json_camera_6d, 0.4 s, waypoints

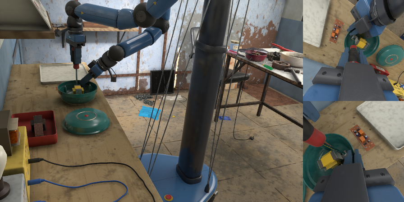R -338 -97 1336, -77 57 29, 6 -38 92, 10. L -350 -190 1249, -8 91 41, 63 37 -68, 30. Base. Camera 1350, 8 -91 -41
{"right": {"position": [-0.338, -0.097, 1.336], "rotation": [-0.636, -0.727, -0.257, 0.061, -0.380, 0.923], "gripper": 0.010}, "left": {"position": [-0.350, -0.190, 1.249], "rotation": [0.770, -0.205, 0.605, 0.633, 0.367, -0.682], "gripper": 0.030}, "base": [0.000, 0.000, 0.000]}

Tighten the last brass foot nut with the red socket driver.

{"right": {"position": [-0.338, -0.097, 1.337], "rotation": [-0.640, -0.721, -0.265, 0.063, -0.394, 0.917], "gripper": 0.000}, "left": {"position": [-0.350, -0.190, 1.248], "rotation": [0.995, 0.097, -0.014, -0.053, 0.412, -0.910], "gripper": 0.040}, "base": [0.000, 0.001, 0.000]}
